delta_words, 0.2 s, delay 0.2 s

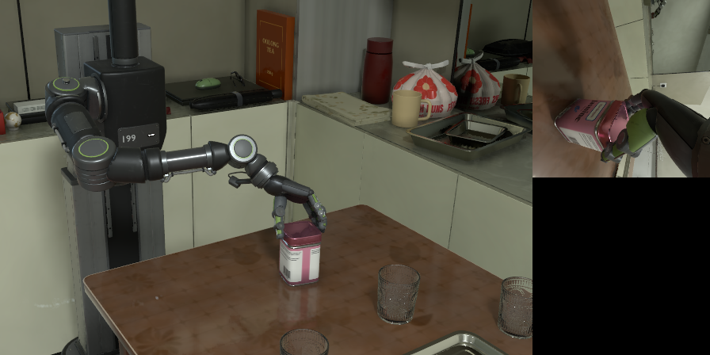R 89 646 1313, 20 80 -56, 94 -1 33, 77, tips 14 0 113, 24 94 111, 6 92 114, -11 88 111, -28 86 96. Camera 760, 1 37 93, 100 -2 0

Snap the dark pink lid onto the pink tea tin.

R left 1 down 16 near 1 tipaway 0 close 15t504523501i500492502m500487499r500500500l500501499
